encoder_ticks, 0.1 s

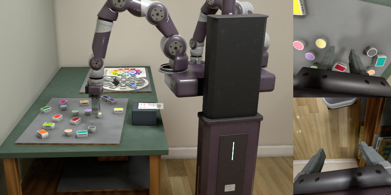R joints -23 37 21 99 0 22 23, 412 -35 77, 0 0 -100, 0 100 0, 94. L joints 85 29 30 106 4 13 -13, 93 533 74, 2 4 -100, -97 23 -1, 39. Torso joints 735. Base. Camera -1412 589 637, 93 -18 -32, -19 -98 0
1782,2468,2293,3179,2050,2301,2312,94,3018,2375,2389,3255,2097,2191,1906,39,735,0,0,2048

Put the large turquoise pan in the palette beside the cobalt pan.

1782,2468,2293,3179,2049,2300,2314,94,3107,2393,2381,3222,2093,2188,1882,39,735,0,0,2048
